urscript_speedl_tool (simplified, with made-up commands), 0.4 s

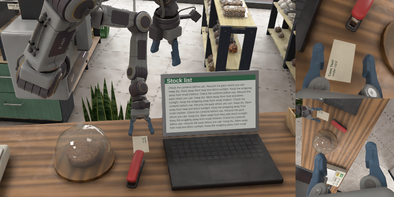R 48 410 831, 1 99 10, 64 7 -76, 72. L -25 861 1051, 7 67 -74, -100 1 -9, 72. Base. Camera 922, 0 55 83, 100 0 0

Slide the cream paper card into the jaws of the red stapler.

right: speedl(in_tool([0.000, 0.000, 0.000, 0.00, 0.00, 0.00]), a=5)
right: rq_move(0)
left: speedl(in_tool([-0.004, 0.006, 0.064, -0.01, 0.00, -0.01]), a=5)
left: rq_move(128)
set_base([0.000, 0.000, 0.000])
